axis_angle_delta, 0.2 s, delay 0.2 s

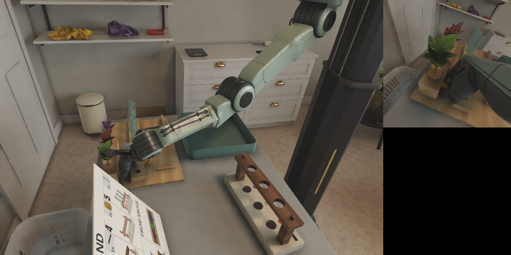R 736 346 28, 32 10 -94, 30 -96 0, 14, tips 20 33 148, 20 79 150, 8 52 90, -13 49 80. Base. Camera 459 975 671, 4 -83 -56, -100 -7 3

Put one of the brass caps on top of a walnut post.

gripper: 0.6; thumb: 0.0 0.6 0.0; index: 0.1 -0.7 0.0; middle: 0.0 0.0 0.1; ring: 0.0 -0.1 0.0
base: 0.0 0.0 0.0
